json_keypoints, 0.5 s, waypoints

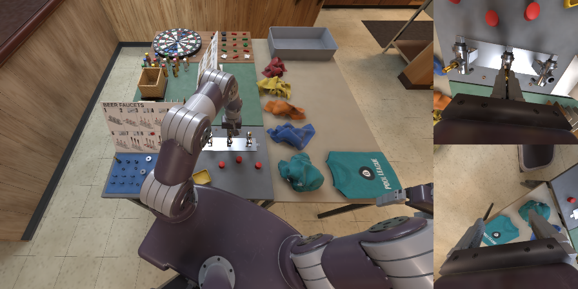R 323 -433 360, 0 0 -100, 0 100 0, 94. L 509 184 131, 1 0 -100, -41 91 0, 8. Base. Head 25 60. Camera 4 27 921, 45 21 -87, 42 -91 0
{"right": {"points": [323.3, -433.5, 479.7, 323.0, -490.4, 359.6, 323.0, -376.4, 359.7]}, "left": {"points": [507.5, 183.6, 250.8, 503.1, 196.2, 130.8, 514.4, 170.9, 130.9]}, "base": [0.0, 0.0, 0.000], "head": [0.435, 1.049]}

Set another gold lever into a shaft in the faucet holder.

{"right": {"points": [323.1, -433.6, 479.6, 322.9, -490.5, 359.6, 322.9, -376.5, 359.6]}, "left": {"points": [507.6, 183.3, 243.2, 503.6, 195.2, 123.1, 514.3, 171.1, 123.3]}, "base": [-0.1, -0.1, 0.000]}
